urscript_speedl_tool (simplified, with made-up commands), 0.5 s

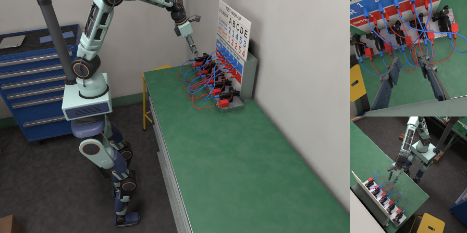R 70 648 1333, 35 93 8, 24 0 -97, 44. Base. Camera 1772, -4 64 77, 100 6 0

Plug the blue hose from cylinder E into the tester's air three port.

speedl(in_tool([-0.135, -0.001, -0.071, 0.00, -0.01, 0.00]), a=5)
rq_move(167)
set_base([0.000, 0.000, 0.000])
